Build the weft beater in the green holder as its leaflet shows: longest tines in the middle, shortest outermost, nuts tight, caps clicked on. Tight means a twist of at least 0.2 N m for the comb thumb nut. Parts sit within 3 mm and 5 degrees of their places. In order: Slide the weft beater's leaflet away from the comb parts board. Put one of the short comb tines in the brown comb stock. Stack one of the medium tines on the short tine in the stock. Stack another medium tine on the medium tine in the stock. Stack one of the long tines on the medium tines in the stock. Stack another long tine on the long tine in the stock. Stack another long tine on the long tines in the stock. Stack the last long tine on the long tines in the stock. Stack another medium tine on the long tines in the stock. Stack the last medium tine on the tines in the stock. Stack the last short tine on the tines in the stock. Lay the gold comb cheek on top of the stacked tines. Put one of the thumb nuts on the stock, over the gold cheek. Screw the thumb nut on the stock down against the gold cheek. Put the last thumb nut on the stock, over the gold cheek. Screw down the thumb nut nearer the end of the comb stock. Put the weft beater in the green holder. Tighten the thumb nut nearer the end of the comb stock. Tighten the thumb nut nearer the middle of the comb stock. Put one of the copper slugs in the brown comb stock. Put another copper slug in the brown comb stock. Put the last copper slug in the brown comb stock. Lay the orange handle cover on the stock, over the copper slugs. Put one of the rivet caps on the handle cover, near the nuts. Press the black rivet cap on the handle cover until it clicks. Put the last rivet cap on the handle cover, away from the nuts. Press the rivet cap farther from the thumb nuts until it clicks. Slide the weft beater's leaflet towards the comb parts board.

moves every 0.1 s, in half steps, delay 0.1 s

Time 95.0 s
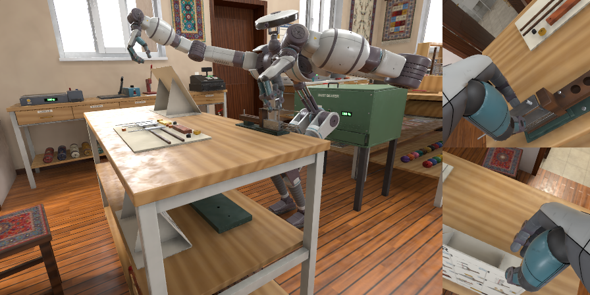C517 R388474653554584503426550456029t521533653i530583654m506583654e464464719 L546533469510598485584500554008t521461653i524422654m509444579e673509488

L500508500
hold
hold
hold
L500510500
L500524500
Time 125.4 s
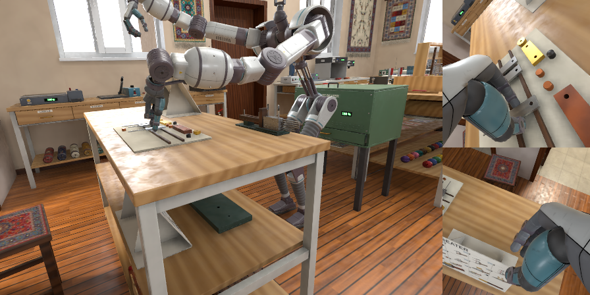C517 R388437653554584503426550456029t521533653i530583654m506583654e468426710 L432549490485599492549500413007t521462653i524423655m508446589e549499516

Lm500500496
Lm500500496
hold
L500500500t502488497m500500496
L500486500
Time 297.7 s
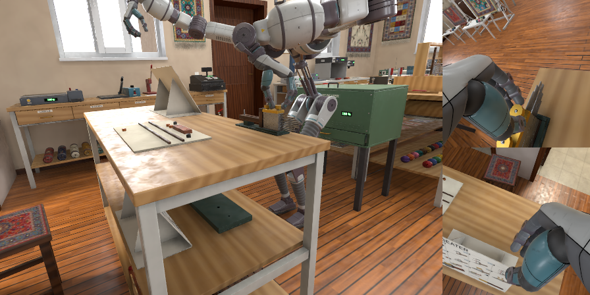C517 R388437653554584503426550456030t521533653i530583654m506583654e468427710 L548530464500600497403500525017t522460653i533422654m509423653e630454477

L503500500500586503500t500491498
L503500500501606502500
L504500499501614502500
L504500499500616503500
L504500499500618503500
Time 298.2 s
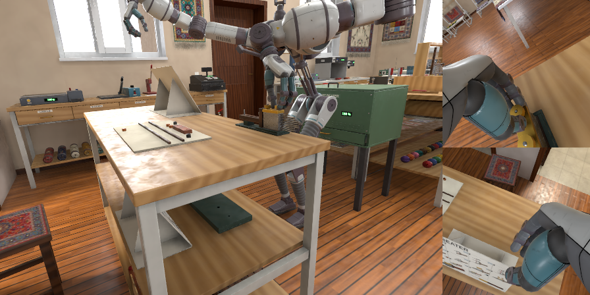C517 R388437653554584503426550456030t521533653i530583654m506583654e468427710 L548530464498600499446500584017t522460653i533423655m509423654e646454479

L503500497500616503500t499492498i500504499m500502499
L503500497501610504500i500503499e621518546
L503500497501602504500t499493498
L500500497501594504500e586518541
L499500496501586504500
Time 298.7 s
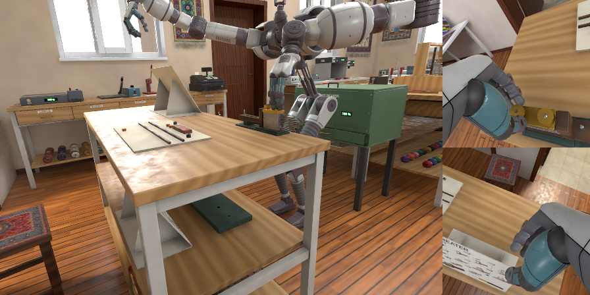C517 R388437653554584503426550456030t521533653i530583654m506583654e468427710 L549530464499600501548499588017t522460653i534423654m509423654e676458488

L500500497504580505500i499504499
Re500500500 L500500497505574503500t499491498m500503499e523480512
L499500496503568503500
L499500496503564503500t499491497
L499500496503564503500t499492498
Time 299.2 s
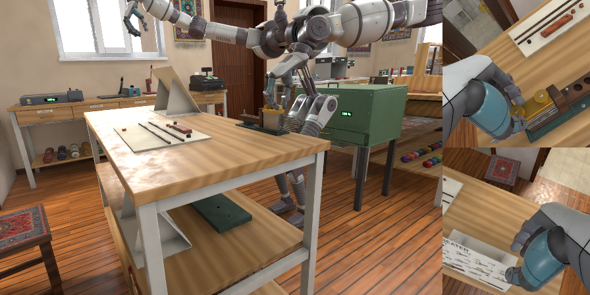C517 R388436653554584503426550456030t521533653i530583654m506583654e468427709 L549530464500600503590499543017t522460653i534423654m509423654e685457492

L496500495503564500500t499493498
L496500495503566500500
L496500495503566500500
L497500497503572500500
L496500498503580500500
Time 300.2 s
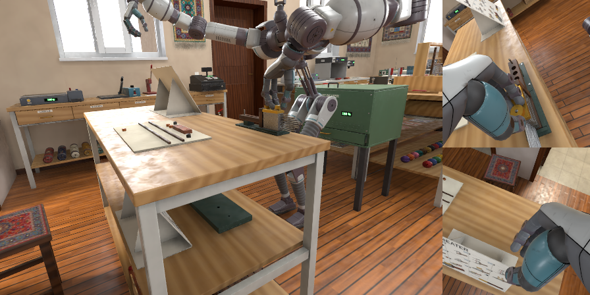C517 R388437653554584503426550456030t521533653i530583654m506583654e468428709 L549530463502600501548500412017t522460653i534423655m509424654e659457481

L496500501500600497500
L497500503500580497500e417494488
L498500501500548497500
hold
L498500501
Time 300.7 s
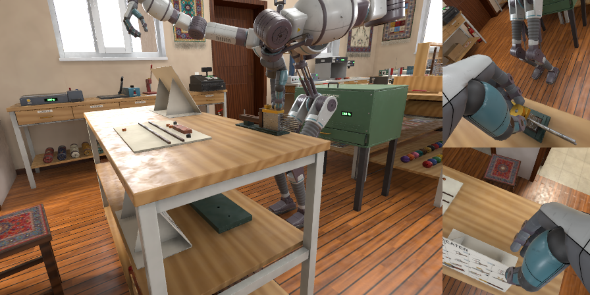C517 R388437653554584503426550456030t521533653i530583654m506583654e468428709 L548530463502600500481500402017t522460653i534422655m509424654e637455477

L498500501500500497500
hold
Lt499494499m500501500
L498500501500498500500t499498500i500501500
L498500501500496500500t500501500i500499500m500499500
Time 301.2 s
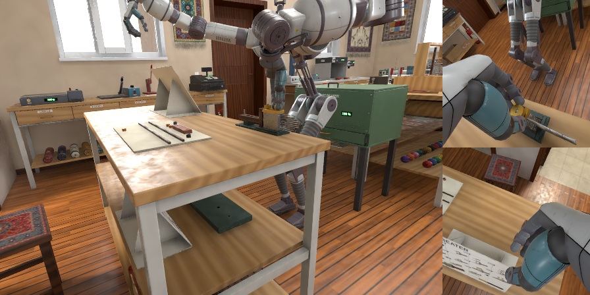C517 R388437653554584503426550456030t521533653i530583654m506583654e468428709 L548530463504600500481500402017t522461653i534422655m509424654e636455477

L500500500500494500500
L500500500500488500500i500499500m500499500
L500500500500470500500t500501500i500499500m500498500
L500498500500448500500t500503500i500497500m500497500
L503498497500422500500i500497500m500497500
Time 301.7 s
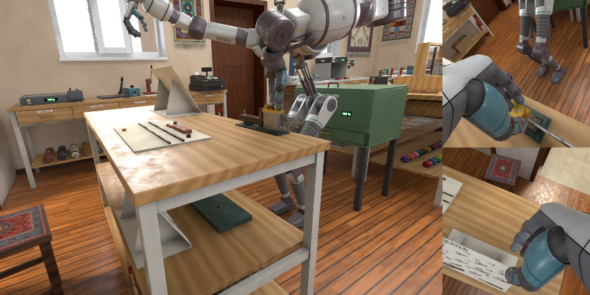C517 R388437653554584503426550456030t521533653i530583654m506583654e468428709 L548530464504600500492500400021t522463653i534420655m509422654e639456478

L504498499500404500500
L506498498500394500500
L504496499500392503500m500499500
L503496500500396503500t500501500
L501496502500402503500
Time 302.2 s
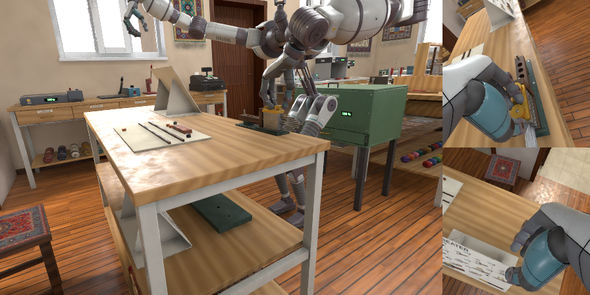C517 R388437653554584503426550456030t521533653i530583654m506583654e468428709 L549530463504600503574499433026t522465653i534417655m509419654e661456482

Re498500501 L501496502500410503500e585504534
L504498502498420504500m500499501
L501498502498426504500
L503500503500430503500
L500500503498432501500
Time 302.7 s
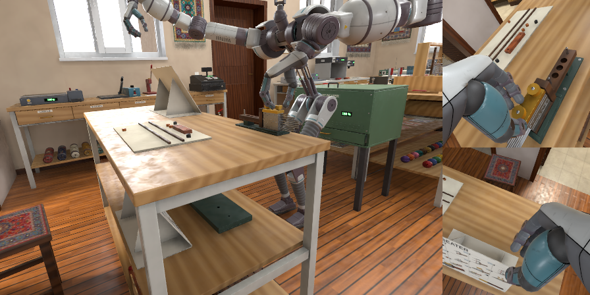C517 R388437653554584503426550456030t521533653i530583654m506583654e468428709 L549529463501600504600499499028t522466653i534417655m509418655e680457490

L500500503498434501500
L501500502498434501500e514500507
L501500502499434498500
L501500502497432500500
L498500501497432500500
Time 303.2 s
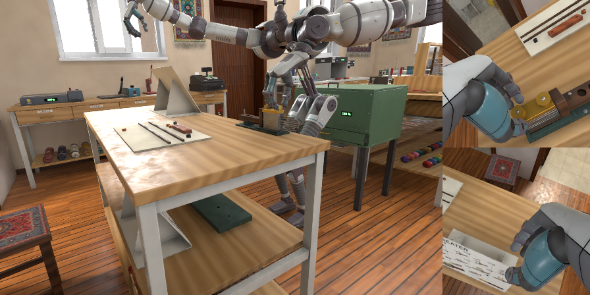C517 R388437653554584503426550456030t521533653i530583654m506583654e468428709 L549529464499600504583499555028t522466653i534417655m509418655e685456492

L498500501497424500500
L498500501499416498500
L498502501499406498500
L498502501497398497500
L497502503499392496500
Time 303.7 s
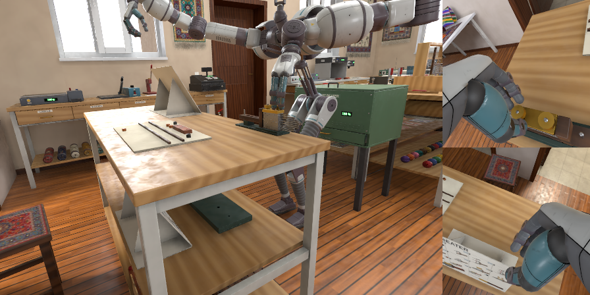C517 R388437653554584503426550456030t521533653i530583654m506583654e468428709 L549529464495600502524499597028t522466653i534417655m509418655e675456487

L497502503499392496500e375500458
L496504501498392494500
L497500500498390494500
L498502501501400494500
L497502500501418494500
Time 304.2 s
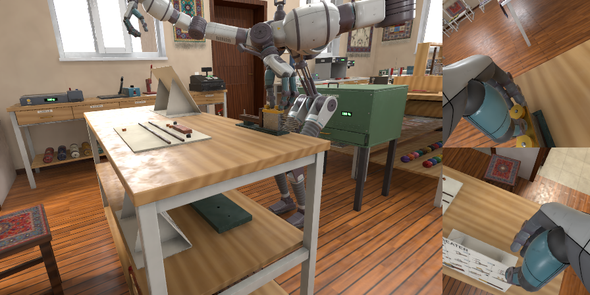C517 R388437653554584503426550456030t521533653i530583654m506583654e468428709 L548530464496600498435498576028t522466653i534417655m509418655e647456479

L500500500499446496500
L500500500499476496500
L501500502500494497500
Le494494499
hold
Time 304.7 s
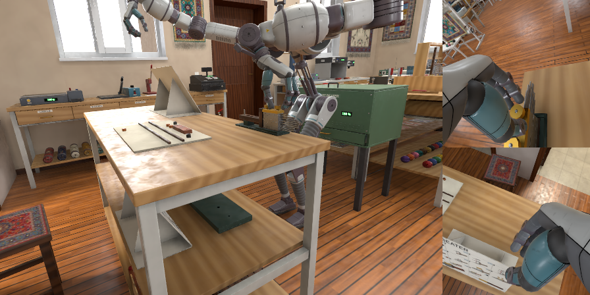C517 R388437653554584503426550456030t521533653i530583654m506583654e468428709 L548530464498600497414500551028t522466653i534417655m509418655e636458477

hold
Li500501500m500501500
L502500499t500496500i500505500m500505500
Lt500495500i500506500m500506500
L502500499500502500500t500499500i499502500m500501500
Lt500497499i499502499m500501499
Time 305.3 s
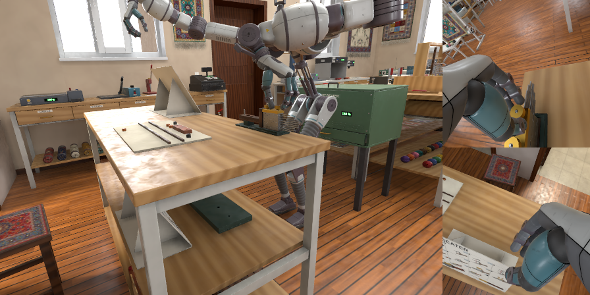C517 R388437653554584503426550456030t521533653i530583654m506583654e468428709 L548530464498600497414500552021t522463653i534422655m509422655e636457477

L500500500500504500500t500492498i499503499m500503498
L500500500500508500500t501488497i499505498m499505498
L503500500500528500500t501490497
L503500500500552500500t501489497i500506498m500505498
L503500500501580502500
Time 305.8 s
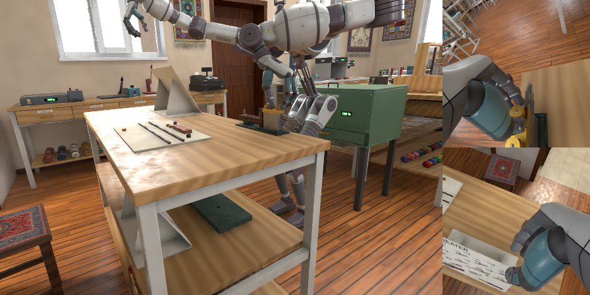C517 R388437653554584503426550456030t521533653i530583654m506583654e468428709 L548530464498600497420500559018t522462653i533423654m508423654e638457478

L504500499501598502500m500504499
L504498499500608503500
L504498499500610503500
L503498500501610504500
L502498499501608504500
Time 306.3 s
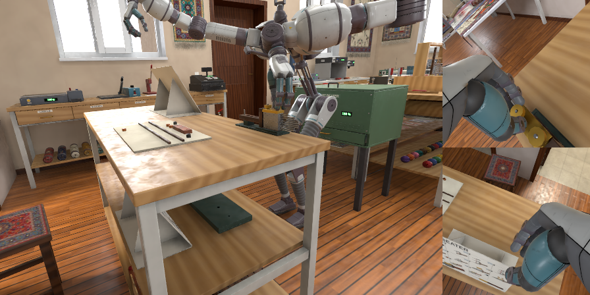C517 R388437653554584503426550456030t521533653i530583654m506583654e468428709 L549530464498600500480500598018t522462653i534423654m509424654e661457482

Re500502500 L502498499501602504500e600502542
L502498499501594504500
L502498499501584504500
L502498499501574504500
L502498499503568503500t499490498
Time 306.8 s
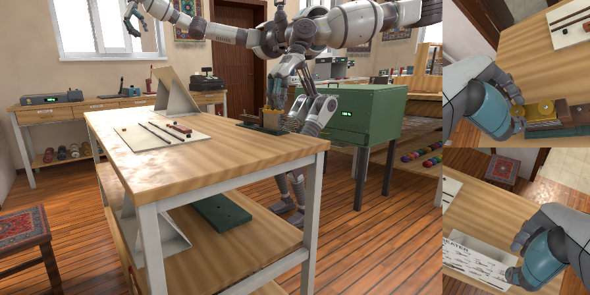C517 R388437653554584503426550456030t521533653i530583654m506583654e468428709 L549530464499600502569499572018t523461653i534423654m509423654e682456491

L500498497503566503500
L499498498503566503500
L499498498501564502500
L499498498501564502500
L497498497501566502500
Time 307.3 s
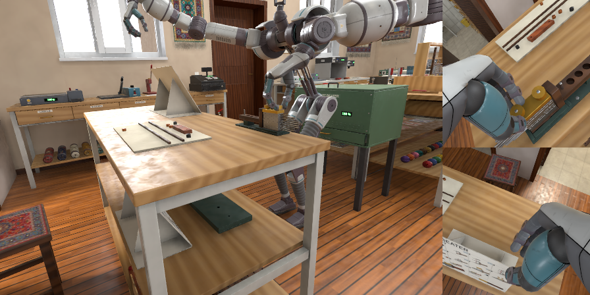C517 R388437653554584503426550456030t521533653i530583654m506583654e468428709 L549530464500600503598499521018t522461653i534423654m509423654e684455492

L497498497503568500500
L499498498503570500500
L499500498503578500500
L496500498500590500500
L496500498502600499500t499492497i498506499
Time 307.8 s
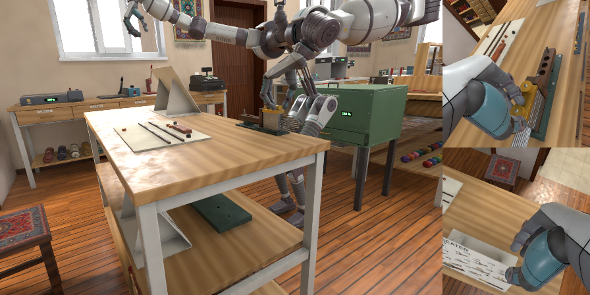C517 R388437653554584503426550456030t521533653i530583654m506583654e468428709 L549530463501600503592500460018t522461653i534422654m509423654e674456487

L497498500502606499500e393504464
L497500500502608499500
L497498500500608497500t500491497e382498473
L496500501500600497500t500491498
L497498500499584496500t500490498e415494488
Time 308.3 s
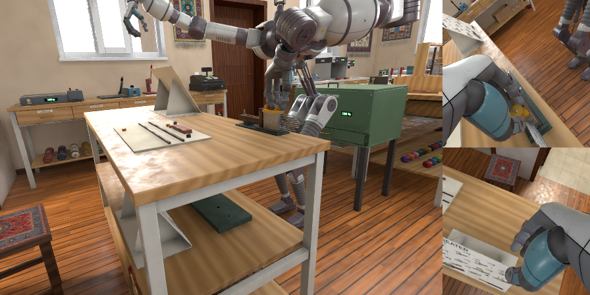C517 R388437653554584503426550456030t521533653i530583654m506583654e468428709 L549530463502600501533501406018t521461653i533422655m509423654e649457479

L498500501499558496500
Li499507498
hold
L502500499499500498500t501492498
Li499506498m500502499
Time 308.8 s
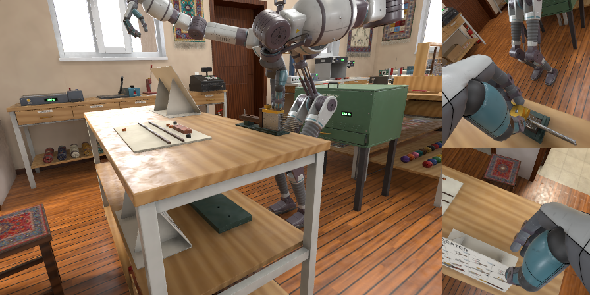C517 R388437653554584503426550456030t521533653i530583654m506583654e468428709 L548530463503600500481501402017t521461653i533422655m509424654e637457477

Lt500496499i500503499m500501499
L500500500500498500500t499500500i500501500m500501500
L500500500500494500500t500501500i500499500m500499500
L502500499500492500500
L502500499500478500500t500501500i500499500m500499500
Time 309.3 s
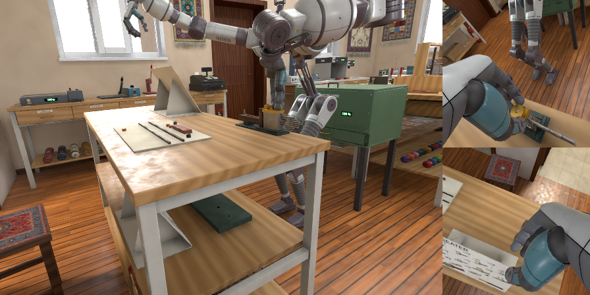C517 R388437653554584503426550456030t521533653i530583654m506583654e468428709 L548530463504600500483500401020t521462653i534421655m509423654e637457477

L502500499500458500500i500499500m500499500
L502498499500432500500t500503500i500497500m500497500
L502496499500410500500t501504500m500496500
L503498500498396501500t500502500
L504498499500392503500
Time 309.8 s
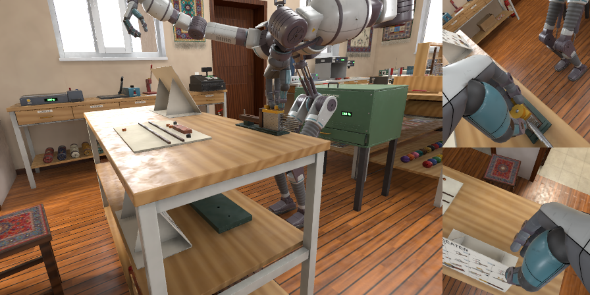C517 R388437653554584503426550456030t521533653i530583654m506583654e468428709 L548530463505600501528500404026t521465653i534418655m509419654e648457479

L504494499500394503500
L504496502500400503500
Re498500501 L501496502500408503500e589500535
L501498502500418503500t501500500
L498498501498422504500
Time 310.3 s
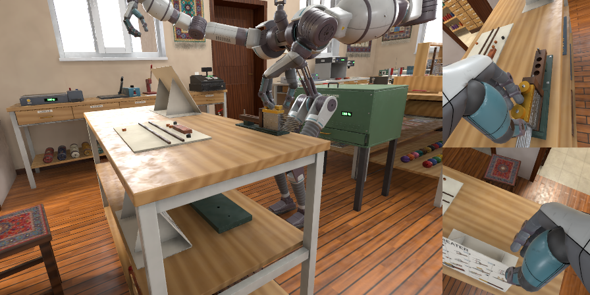C517 R388437653554584503426550456030t521533653i530583654m506583654e468428709 L549530463504600503592498461028t521466653i534417655m509418654e673456486

L501500504498426504500
L501498504500434503500
L501498504498436501500
L501500502497436500500e516504507
L500500503497436500500
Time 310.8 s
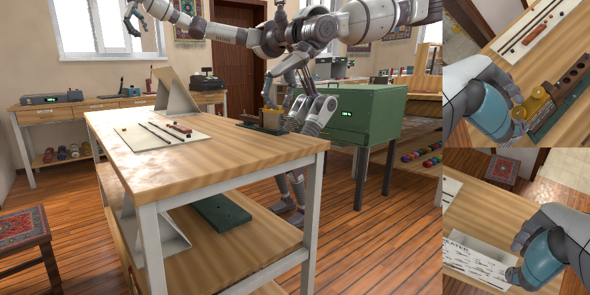C517 R388437653554584503426550456030t521533653i530583654m506583654e468428709 L549529464500600504597499524028t522466653i534417655m509418654e684455492

L498500501498434501500
L500500500498434501500
L501500502499428498500
L500500503499420498500
L497502503497412497500
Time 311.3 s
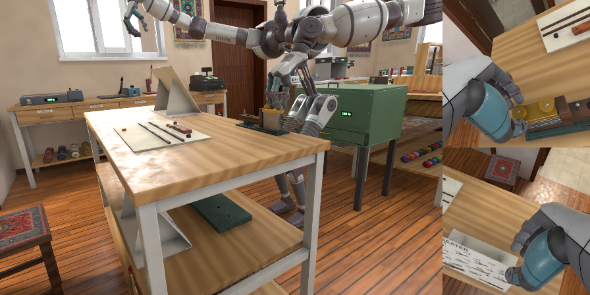C517 R388437653554584503426550456030t521533653i530583654m506583654e468428709 L549529464497600504572500570028t522466653i534417655m509418654e683456491

L497502503497402497500
L497502503497396497500
L497502500499392496500
L498504501499392496500e376504463
L497504503499392496500
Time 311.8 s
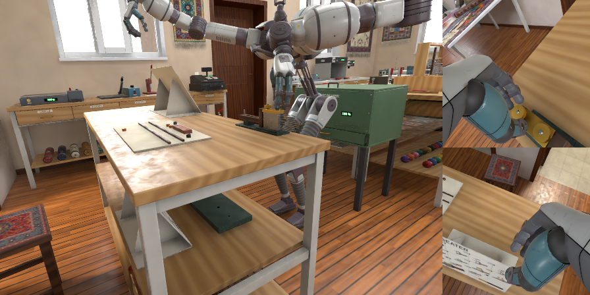C517 R388437653554584503426550456030t521533653i530583654m506583654e468428709 L549530464495600501486499599028t522466653i534417655m509418654e662457482

L496500501498396494500
L497502503501410494500
L498502501501432494500
L500500500502462496500
L500500500502486496500
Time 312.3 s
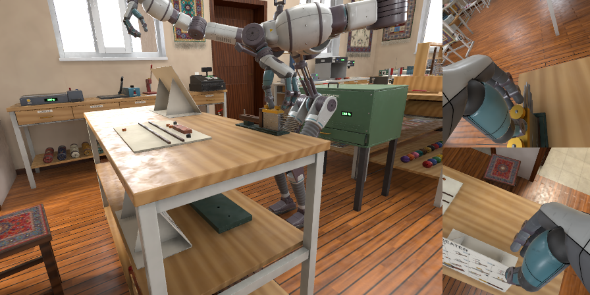C517 R388437653554584503426550456030t521533653i530583654m506583654e468428709 L549530464497600497418499557028t522466653i534417655m509418654e639459478

hold
hold
L500500503t500499500i500504500m500502500
Lt500496500i500506500m500505500
L498502501500502500500t500496500i500507499
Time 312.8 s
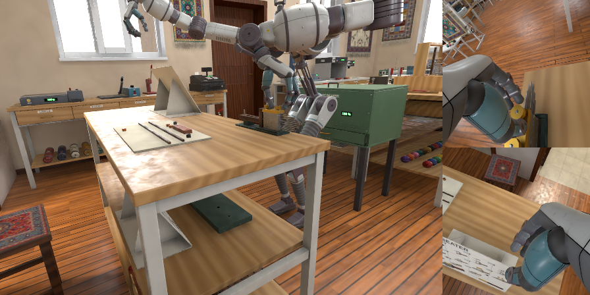C517 R388437653554584503426550456030t521533653i530583654m506583654e468428709 L549530464499600497414500551027t522466653i534418655m509418654e637459477

Lt500496500m500505500
L500500500500504500500t500496500i500501500
L500500500500508500500t500495499i499504499m500502499e503492500
L500500500500528500500t501483495i498510497m500507497
L501500502500552500500t502480493i498512496m500509496
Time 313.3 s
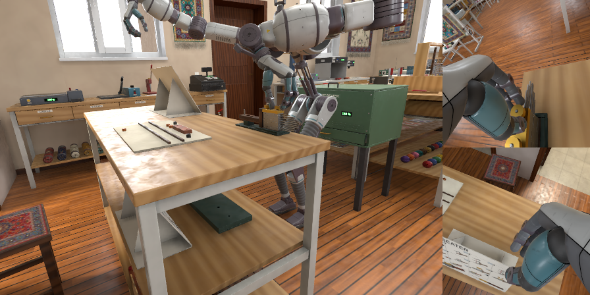C517 R388437653554584503426550456030t521533653i530583654m506583654e468428709 L549530464499600498416500554018t522462653i534423655m509424655e637458477

L503500500501580502500t502483494m500508496
L503500500501598502500t502481494i498513496m499510496
L503498500500608503500t502478493i498514496m499511496
L503498500500610503500t502475491i498515495m499512495
L503498500501610504500m500511495
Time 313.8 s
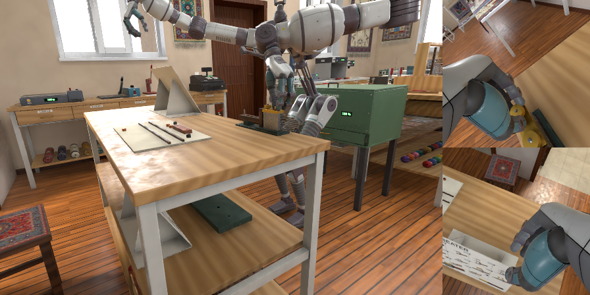C517 R388437653554584503426550456030t521533653i530583654m506583654e468428709 L549531464498600499471500596015t522460653i534424655m508425654e655457480

L501500502503608503500t502477492i497514495m500508496
Re500502500 L500500500503600503500t502479493i497512496e597496542
L500498500501592504500t502481494m500508497
L500498500501584504500t503482494i498511496m500508497
L500498500503576503500m500507497
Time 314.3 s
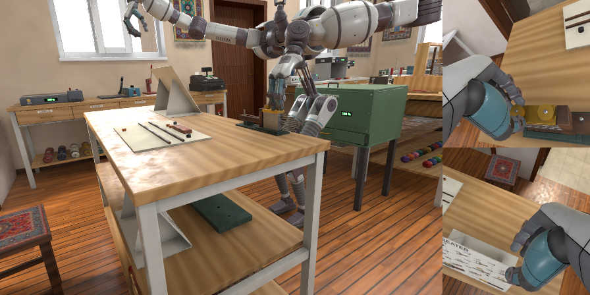C517 R388437653554584503426550456030t521533653i530583654m506583654e468428709 L549531464499600501558499582014t521460652i534424655m508425654e679456489

L500498500504568502500t503483495i498511497
L499498498504564502500
L497498500503564503500
L497500500501564502500
L497500500500564500500t503484495i498509497m500506498
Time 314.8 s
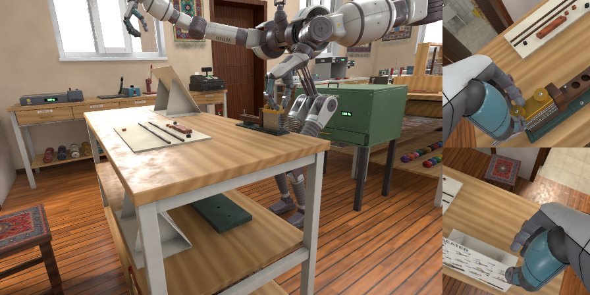C517 R388437653554584503426550456030t521533653i530583654m506583654e468428709 L549531464500600503595499532015t521461653i534425655m508426654e684454492

L497498500500566500500m500505498
L498498501503568500500t502485496
L498498501503570500500m500504498
L497500500502580499500t502486496
L497500500500590497500
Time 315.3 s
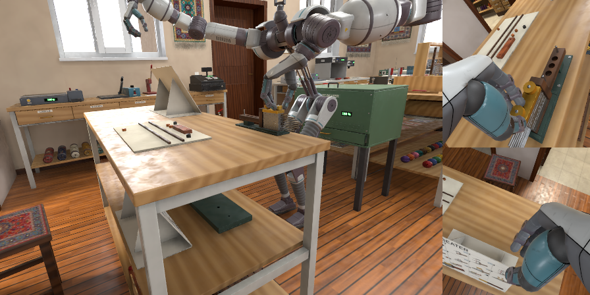C517 R388437653554584503426550456030t521533653i530583654m506583654e468428709 L549531463501600503597500474015t522461653i534425655m508426654e677455488

L497498500500600497500
L497500503502606499500e393508464
L497500503500608497500
L498498501500610497500t502484496
L498498501499600496500e399504482
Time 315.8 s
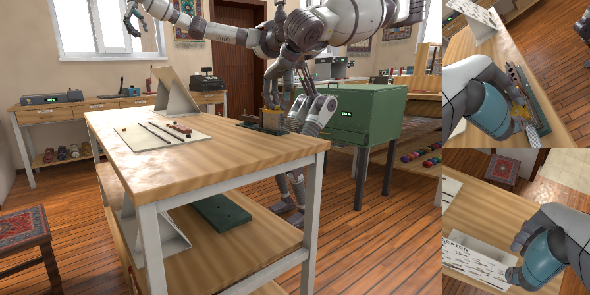C517 R388437653554584503426550456030t521533653i530583654m506583654e468428709 L549531463502600502551501414015t522461653i534425655m508426653e654458480

L498500501499584496500
L500498503499558496500e445492493
L501498502499528496500t500485495i498509497m500503499
Lt500486495
Lt500487496
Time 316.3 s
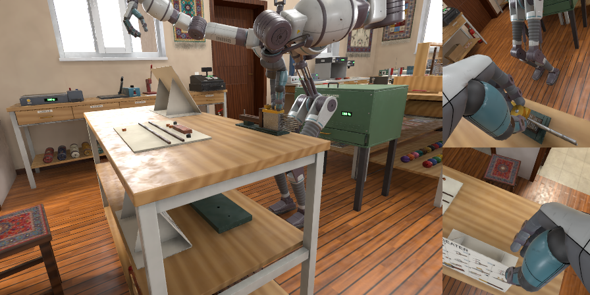C517 R388437653554584503426550456030t521533653i530583654m506583654e468428709 L548531464503600500482501402015t523461653i534424655m508426653e637457477

Lt500486496
Lt500493498i499505498m500502499
L500498500499498498500t500499500i500499500m500500501
L500498500499494498500t500501500m500499500
L500498500499492498500
L500500500499480498500i500499500m500499500
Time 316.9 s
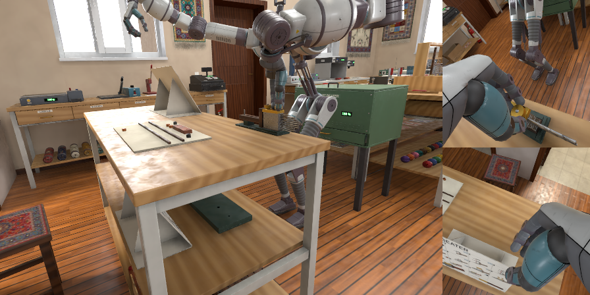C517 R388437653554584503426550456030t521533653i530583654m506583654e468428709 L548530464503600500483501401018t523463653i534422655m508425654e637457477

L502500499499458498500t500501500m500498500
L504498499500432500500t500504500i500496500m500495500
L504498499498410501500i499496500
L504498499498396501500t500502500m500496500
L504498499498392501500t500499500i500499500m500497500
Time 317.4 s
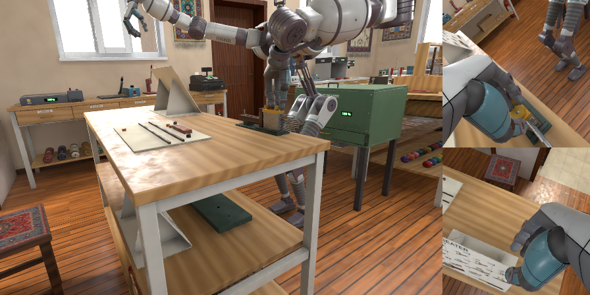C517 R388437653554584503426550456030t521533653i530583654m506583654e468428709 L548530464504600501519500402024t522466653i534419655m509422654e648458479

L504498499500394503500t500499500
L503498500500400503500m500499501
L503498503500408503500t499500500
Re498500501 L503498503500418503500e572496531
L501498502498426504500
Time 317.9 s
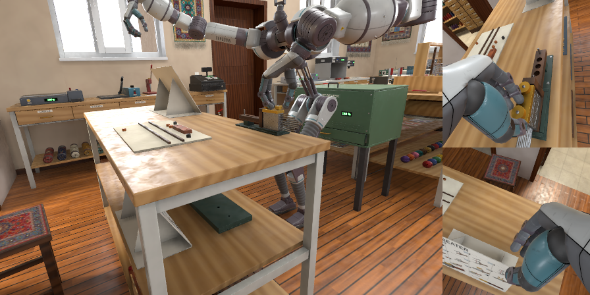C517 R388437653554584503426550456030t521533653i530583654m506583654e468428709 L549530463504600503590498455028t522466653i534418655m509418654e673456486

L500500500498428504500
L503504503498432501500m501499500
L503500503498436501500
L503500503497436500500
L503500503497436500500
